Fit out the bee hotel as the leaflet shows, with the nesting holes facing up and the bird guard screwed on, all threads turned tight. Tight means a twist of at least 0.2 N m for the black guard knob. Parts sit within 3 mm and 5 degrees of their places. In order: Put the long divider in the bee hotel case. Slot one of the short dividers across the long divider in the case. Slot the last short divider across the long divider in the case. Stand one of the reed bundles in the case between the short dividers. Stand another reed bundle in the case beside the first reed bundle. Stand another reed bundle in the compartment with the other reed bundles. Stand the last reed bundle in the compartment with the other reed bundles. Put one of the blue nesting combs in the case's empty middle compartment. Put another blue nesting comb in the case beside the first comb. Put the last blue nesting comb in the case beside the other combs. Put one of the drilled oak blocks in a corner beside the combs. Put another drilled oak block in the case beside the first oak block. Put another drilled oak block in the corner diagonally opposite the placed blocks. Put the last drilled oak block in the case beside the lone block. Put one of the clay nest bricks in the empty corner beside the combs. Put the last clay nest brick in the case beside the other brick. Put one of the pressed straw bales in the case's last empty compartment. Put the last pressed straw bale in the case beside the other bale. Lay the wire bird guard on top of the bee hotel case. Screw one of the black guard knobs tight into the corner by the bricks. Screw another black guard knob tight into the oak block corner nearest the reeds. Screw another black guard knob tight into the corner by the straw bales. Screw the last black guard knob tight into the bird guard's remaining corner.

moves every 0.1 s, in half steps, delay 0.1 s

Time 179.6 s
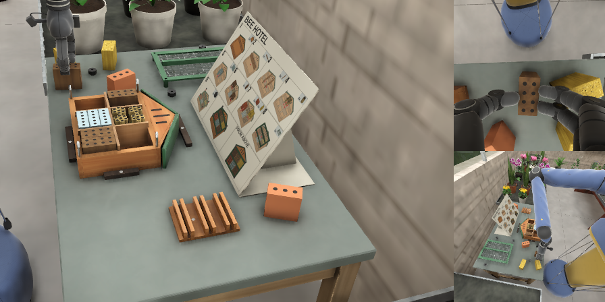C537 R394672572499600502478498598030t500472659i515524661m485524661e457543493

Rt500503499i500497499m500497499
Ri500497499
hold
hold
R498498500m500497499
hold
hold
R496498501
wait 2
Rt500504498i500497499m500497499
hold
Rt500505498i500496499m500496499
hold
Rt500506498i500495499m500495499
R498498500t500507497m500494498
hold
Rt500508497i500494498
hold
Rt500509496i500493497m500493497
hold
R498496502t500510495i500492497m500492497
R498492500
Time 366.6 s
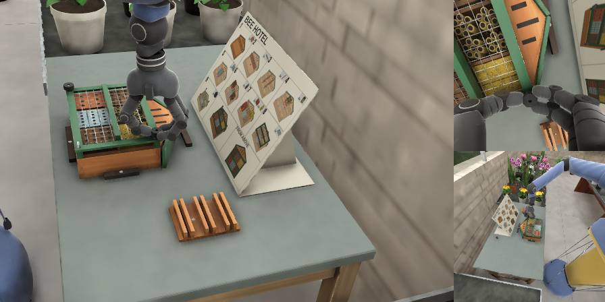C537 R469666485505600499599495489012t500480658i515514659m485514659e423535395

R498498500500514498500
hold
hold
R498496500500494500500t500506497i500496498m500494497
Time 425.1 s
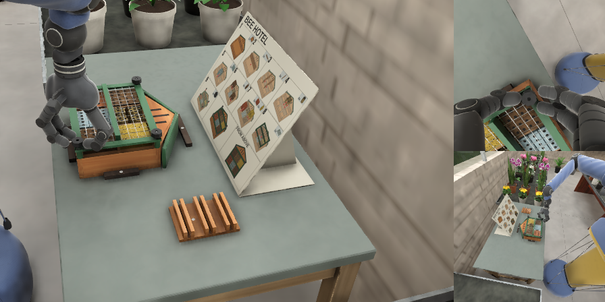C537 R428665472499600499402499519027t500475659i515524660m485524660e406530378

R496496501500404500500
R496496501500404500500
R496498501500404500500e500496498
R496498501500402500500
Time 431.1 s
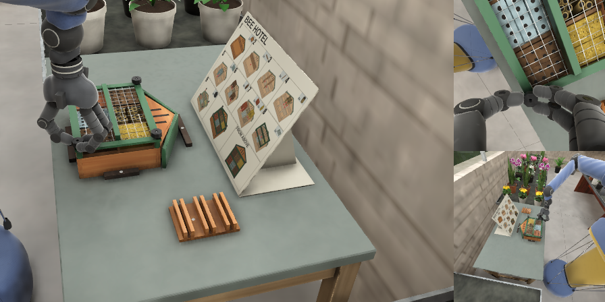C537 R428665471501600499598499482013t500481658i515515659m485516660e405531378

R498492502500472500500t500499500i500501500m500501500
R498494502500454500500t500498500i500502500m500502500
R498494502500432500500t500497500i500503500m500503500
R498496500500414500500t500496500i500504500m500504500
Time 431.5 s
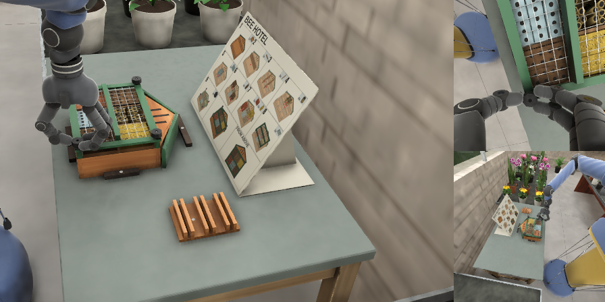C537 R428665472501600499600499507017t500478659i515517660m485518660e405531378

R498496500500406500500t500495500i500506500m500506500e498494500
R498498500498406500500t500496500i500505500m500506500
R498498500498408500500t500499500m500503500
R496498499500408502500t500501500
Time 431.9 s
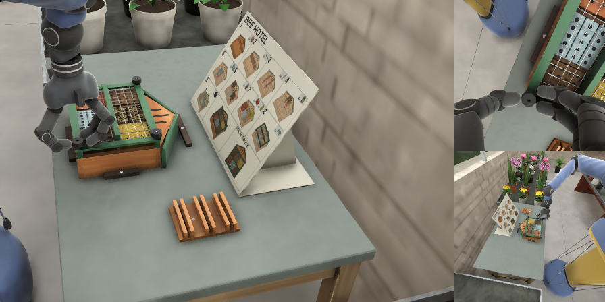C537 R428665472501600499572500570027t500473659i515523660m485524660e405530378

R498496498500406502500
R498496500500406500500
R498498502500406500500
R498498500498408500500e500498498
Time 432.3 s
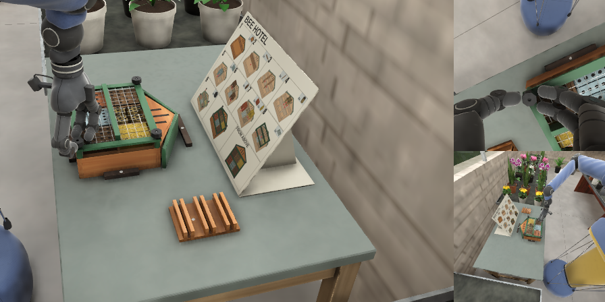C537 R428665471501600499510501600027t500474659i515523660m485524660e405530377

R498498500498408500500
R498496502500406500500
R496498501500406502500e497494497
R496496501500408500500
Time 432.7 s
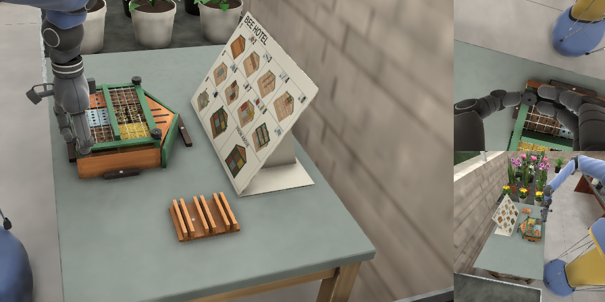C537 R428665471501600499443501582027t500475659i515523660m485524660e405530378

R498496502500408500500
R497498503498406500500
R498498502498406500500
R498496502500406500500
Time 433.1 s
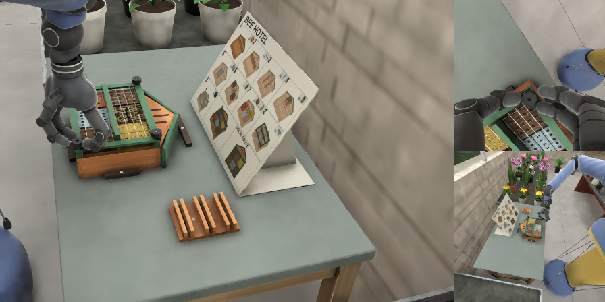C537 R428665471501600499403501526027t500475659i515523660m485524660e405530378

R498496500500408502500e498494498
R496498501500408502500
R499498504500404500500
R497498503500402500500
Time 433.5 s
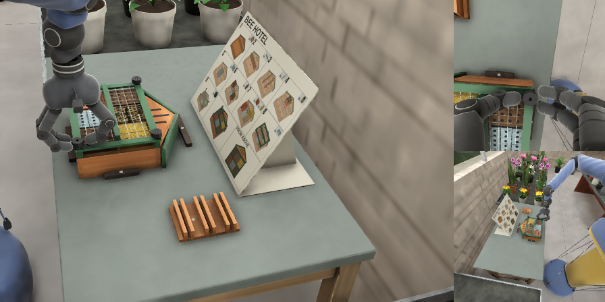C537 R428665471501600499410500457027t500475659i515523660m485524660e406529378

R497496503500404500500
R496496501500404500500
R496498501500402500500e498494498
R496498501500402500500
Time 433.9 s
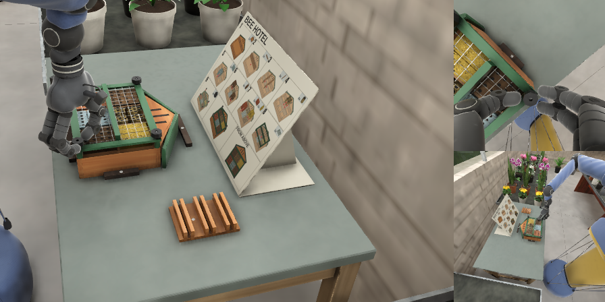C537 R428665472501600499461500408027t500475659i515523660m485524660e405530378

R497496503498404500500
R496498499498404502500
R496498501500406502500
R496496501500408500500
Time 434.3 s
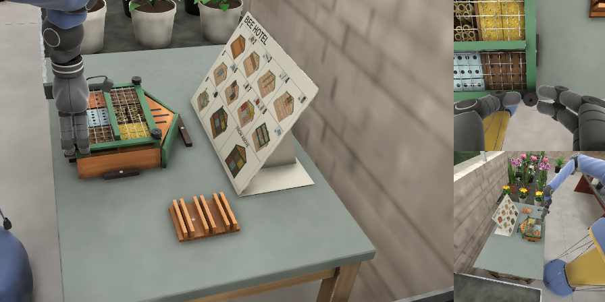C537 R428665472501600499533499406027t500475659i515523660m485524660e406529379

R496496501500408500500
R496498501500408500500e497494497
R498498500500438500500
R498496502500474500500
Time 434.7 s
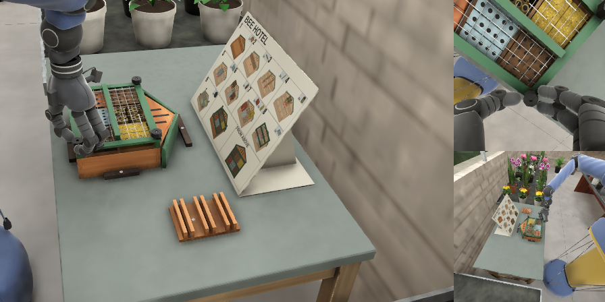C537 R428665472501600499584498446027t500475659i515523660m485524660e406529378

hold
hold
R498498500500504500500t500503500i500498500m500497500
R498498500500506500500t500505500i500495500m500495500
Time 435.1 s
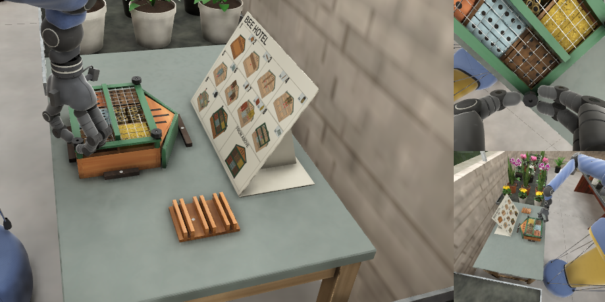C537 R428665472501600499587499450027t500475659i515523660m485524660e406529378

R498498500500514500500t500505500m500495500
R498498502500528500500t500504500i500495500m500495500
R498498502500556498500t500498500i500495500m500495500
R498496502500582498500t500501499i500499500m500498499
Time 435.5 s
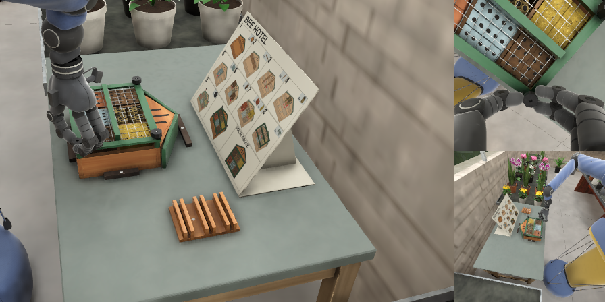C537 R428665472501600499577499436017t500479659i515518660m485519660e406529378

R498496500500594500500t500507495i500495497m500494496
R496498501500596500500t500513493i500491495m500490494
R498498502500596498500t500513493i500491495m500490494e499496496
R498496500500596498500t500513494i500490496m500489495
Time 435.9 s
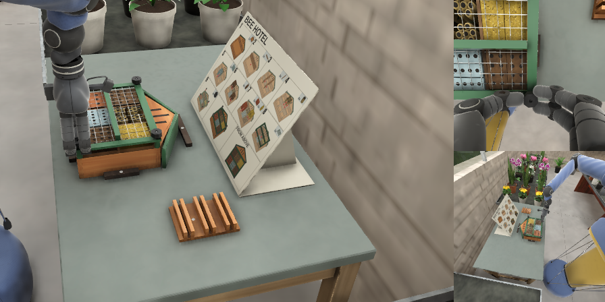C537 R428666472501600499518499402013t500481657i515515659m485516659e406530378

R498494500500596498500t500512495i500491496m500490496
R496496501500598498500t500511495
R496496501500596498500t500510495i500492496m500491496
R496496501502596500500t500509496i500493497m500492497
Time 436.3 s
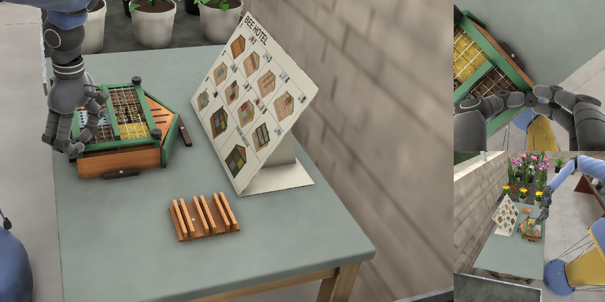C537 R429666472501600499448499415012t500481658i515515659m485516659e406530379

R496496501502596500500t500508496i500494497e495494497
R496496501500596498500m500493497
R496496501500596498500t500508496
R494496501500594498500t500507496i500495497m500494497
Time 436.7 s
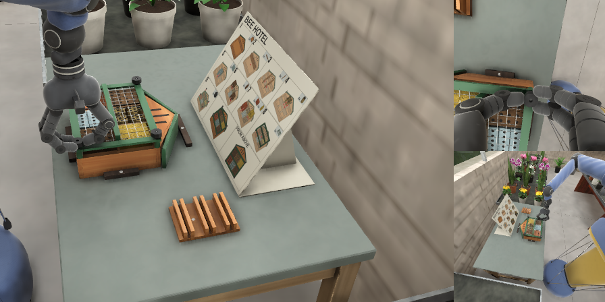C537 R429666471501600499404501471012t500481658i515515659m485516660e406529378

R495496503500594498500
R497496503500596500500i500495498
R497496503500598500500
R495496503500596498500m500494498e497498497
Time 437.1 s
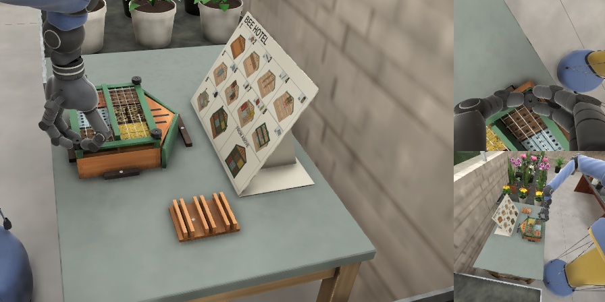C537 R429666471501600499408501540013t500480658i515515659m485516660e405530378

R495496503500596498500
R497496503500596498500
R497496503500596498500
R497496503500596498500
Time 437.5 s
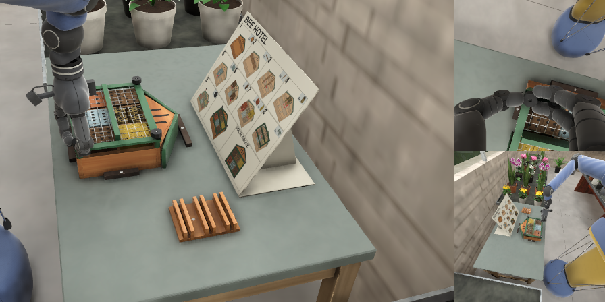C537 R428666471501600499459502591013t500480658i515515659m485516660e405530378

R497496505500596498500e500498498
R497496505500598498500
R499496504502596500500
R498496502502596500500i500496498m500495498
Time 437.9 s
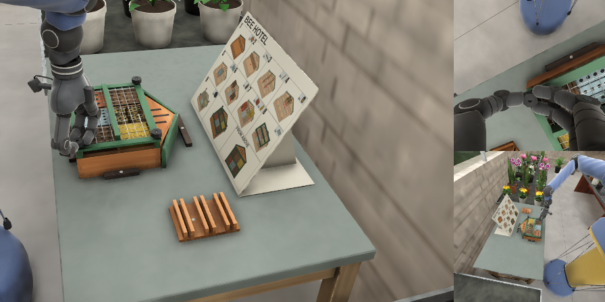C537 R428666471501600499529501596013t500480658i515514659m485516660e405530378

R498496502500596498500t500507496e500496498
R498496502500594498500
R499496504500596498500
R498496502500598500500
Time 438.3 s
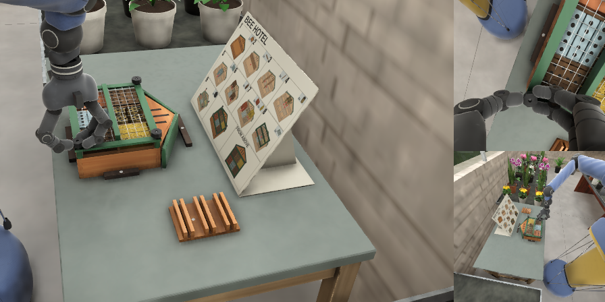C537 R428666471501600499585500553013t500480658i515515659m485516660e405530378

R498496502500596500500
R498496502500592498500
R498496502500564498500
R498496502500526500500
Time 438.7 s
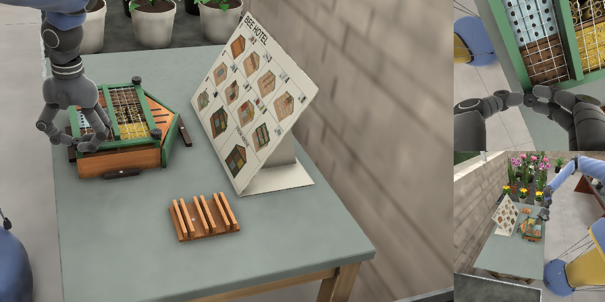C537 R428666471501600499599499487013t500480658i515515659m485516660e405531378

hold
hold
R498494500500494500500t500505498i500498499m500497499
R498494500500488500500t500501500i500499500m500499500
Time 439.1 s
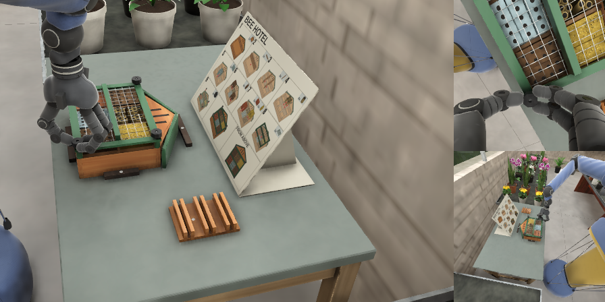C537 R428666471501600499598499481013t500480658i515515659m485516660e405531378

R498494500500472500500t500499500i500501500m500501500e497492497
R498494500500454500500t500497500i500502500m500503500
R498494500500432500500t500496499i500504499m500504499
R496496501500416500500t500495500i500507500m500507500
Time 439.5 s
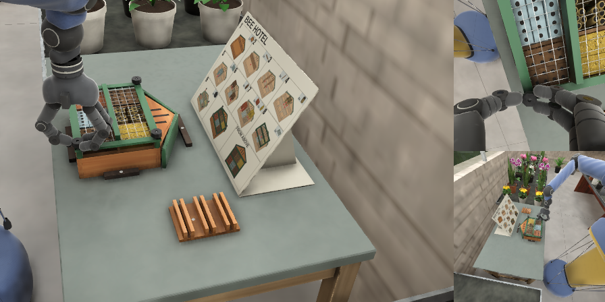C537 R428665471501600499600499508018t500477659i515516660m485518661e405530378

R496498501500408500500t500496500m500506500
R498498500498406500500t500499500i500505501m500504500
R498498500498406502500t500501500e502496500
R498498500498406502500
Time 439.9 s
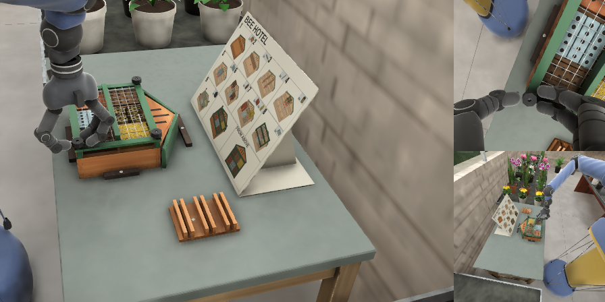C537 R428665471501600499572500569028t500473658i515523660m485524660e405531378

R498496500500406500500
R496496501500406500500
R498496500500408500500
R498498500500408500500e498496502
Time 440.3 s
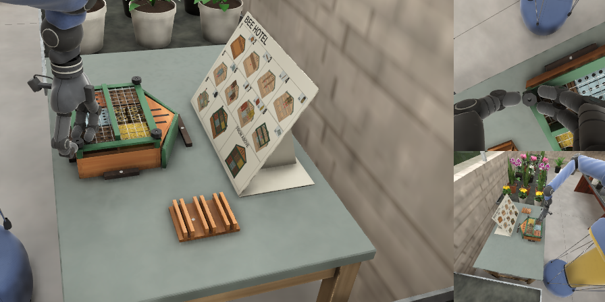C537 R428665471501600499510501600027t500474659i515524660m485524660e405530377

R498498502498406500500
R498496502498406500500
R496498501500406502500
R498496500500406502500
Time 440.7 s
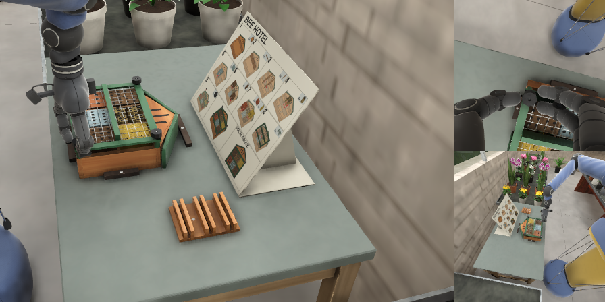C537 R428665471501600499443502582027t500474659i515524660m485524660e405530378

R498496502500406500500
R498498502500406500500e500496502
R497498503500404500500
R498496502500402500500
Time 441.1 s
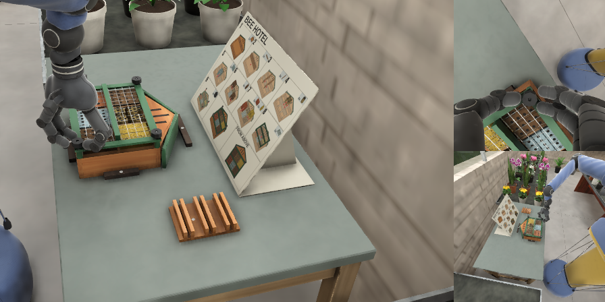C537 R429665471501600499403501526027t500474659i515524660m485524660e405530378

R496498501498402500500
R496498501498404500500
R497496503500404500500
R498496502500402502500e500494500
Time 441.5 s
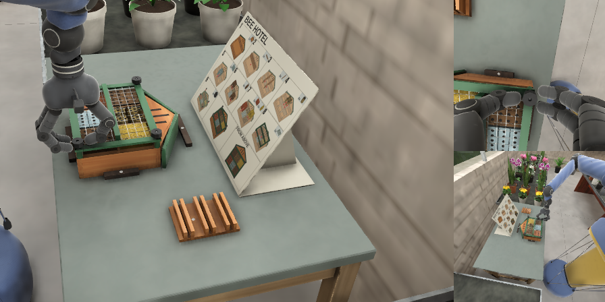C537 R428665471501600499411500454027t500474659i515524660m485524660e406530378

R496496501500404502500
R498496502500404500500
R496498501500402500500
R497498503500402500500
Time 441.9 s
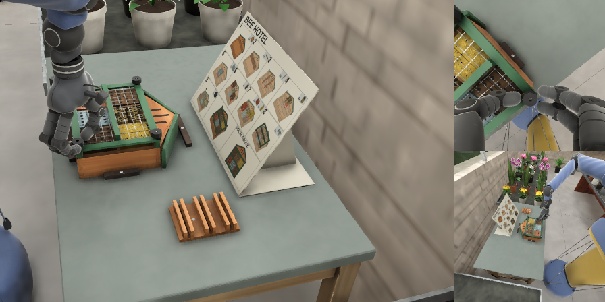C537 R428665472501600499465499406027t500474659i515524660m485524660e406529378

R496498501500404500500
R496496501498404500500e502494502
R496496501498402500500
R497496503500404502500
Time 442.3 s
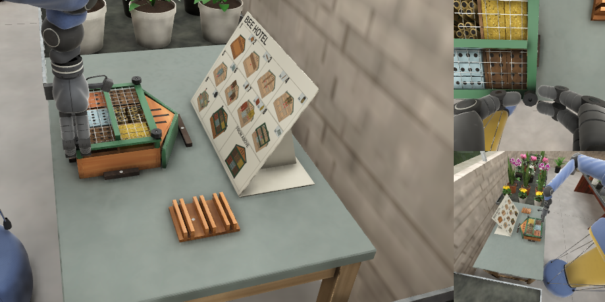C537 R428665472501600498537498407027t500474659i515524660m485524660e406529379

R496498501500406502500
R496498499500416500500
R496498501500450500500
hold
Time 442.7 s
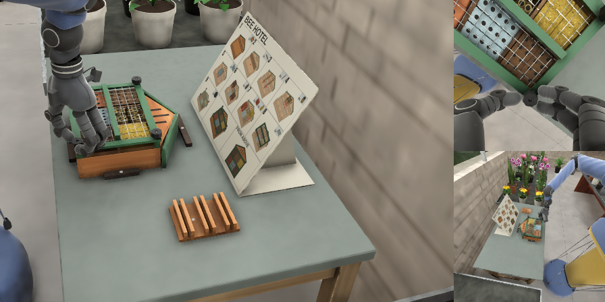C537 R428665471501600499585499447027t500474659i515524660m485524660e406529378

R498496502500498500500
R498496500
hold
Rt500506500i500495500m500495500
R498498500500502500500
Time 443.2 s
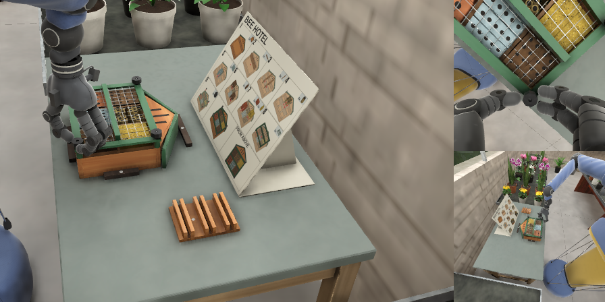C537 R428665471501600499587499450027t500475659i515523660m485524660e406529378

R498498502500506500500i500495500m500495500
R498498502500516500500t500498500i500495500m500495500
R498498500500530498500t500498500i500499500m500499500
R498498500500558498500t500505497i500496498m500495498e498498498
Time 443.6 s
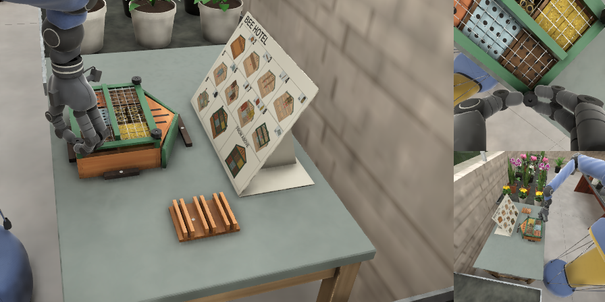C537 R428665472501600499582499442018t500478659i515517660m485518661e406530378

R496498501500584500500t500511494i500493495m500492495
R498496502500596500500t500516491i500488493m500487493
R498496502500598498500t500513493i500490496m500489495
R498496500500596498500e497496497
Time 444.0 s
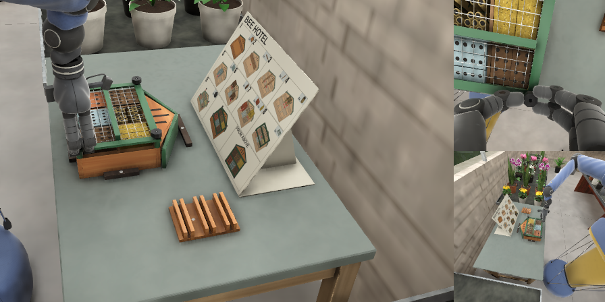C537 R428666472500600499533499406012t500481657i515515658m485516659e406530379

R498494500500594498500t500511495
R498496500500596498500t500510495i500492497m500492497
R498496500502598500500i500493497
R498496500502596500500t500508496i500494497m500494497
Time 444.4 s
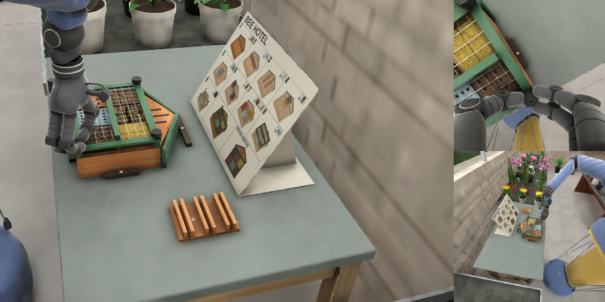C537 R428666472501600499463499407012t500481658i515515659m485515659e406530379

R496496501500596498500i500495497
R496496501500596498500t500507496m500494497e497496497
R496496501500598498500i500495498m500495498
R496496501500596498500t500507497
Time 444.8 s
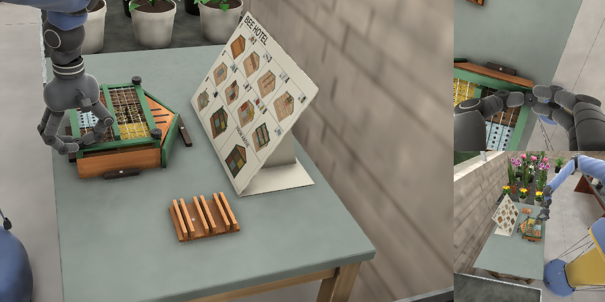C537 R429665471501600499411500455012t500481658i515515659m485516659e406530378

R496496501500596500500i500496498
R496496501500596500500
R496496501500596498500
R497496503500596498500t500507496e497498497
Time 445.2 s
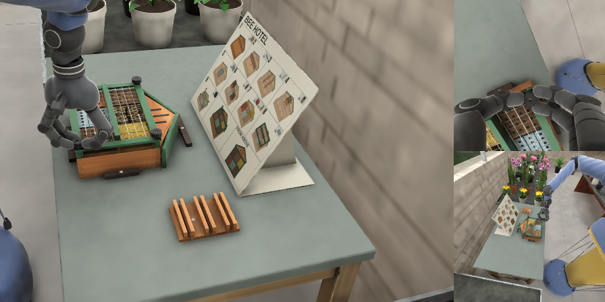C537 R429665471501600499403501525013t500480658i515515659m485516660e405530378

R497496503500598498500
R497496503500596498500
R497496503500596498500
R497496503500596498500e500496498
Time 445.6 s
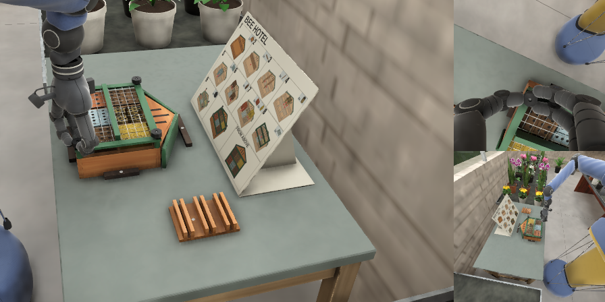C537 R428666471501600499445502583013t500480658i515515659m485516660e405530378

R497496503500594498500
R497496503502596498500
R497496503502596498500
R497496503500596500500
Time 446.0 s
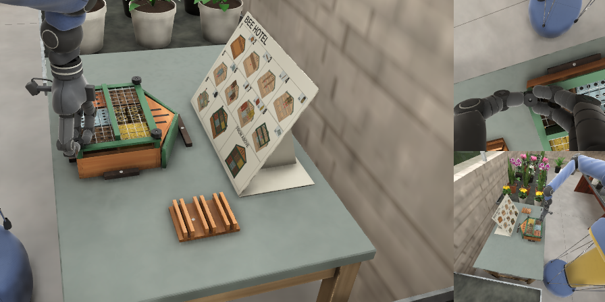C537 R428666471501600499513501599013t500480658i515515659m485516660e405530377

R497496505500596500500
R499496504500594498500e502494500
R498496502500596498500
R499496504500598498500
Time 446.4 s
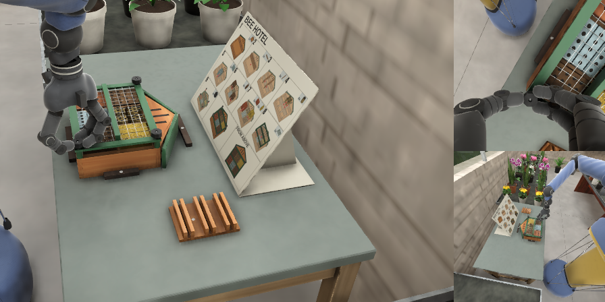C537 R428666471501600499575500566013t500480658i515515659m485515660e405530378

R498496502500596498500
R498496502500596500500
R498496502500592500500
R498496502500560498500
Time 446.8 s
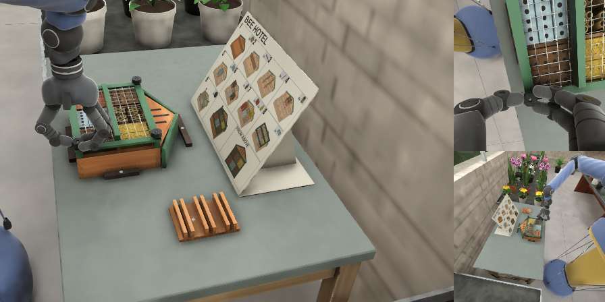C537 R428666471501600499600499500013t500480658i515515659m485516660e405531378

hold
R498496502500504500500
hold
hold
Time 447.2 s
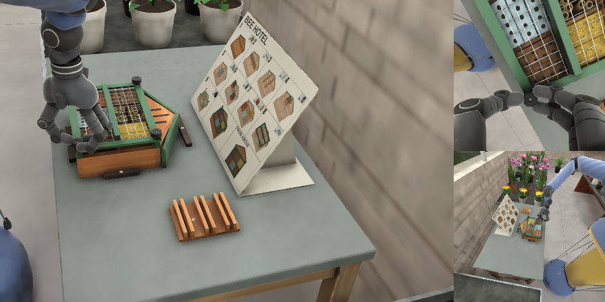C537 R428666471501600499598499481013t500480658i515515659m485516660e405531378

R498494500500494500500t500506497i500497499m500496498
R498494500500488500500t500502499i500499500m500498499
R498494500500472500500t500499500i500501500m500501500
R498494500500454500500t500498500i500502500m500502500
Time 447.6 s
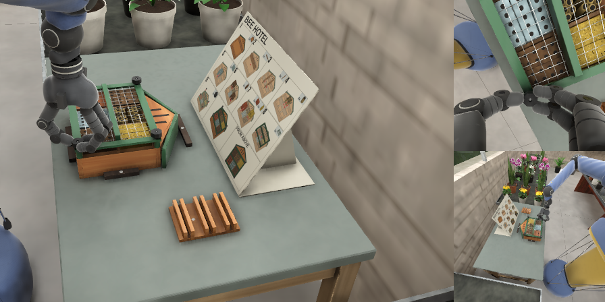C537 R428665471501600499599499488014t500480659i515515660m485516660e405531378

R498494500500432500500t500497500i500503500m500504500e498492498
R498496500500414500500t500496500i500504500m500505500
R498496502500406500500t500495500i500506500m500507500
R496498501498406502500t500496500m500505500
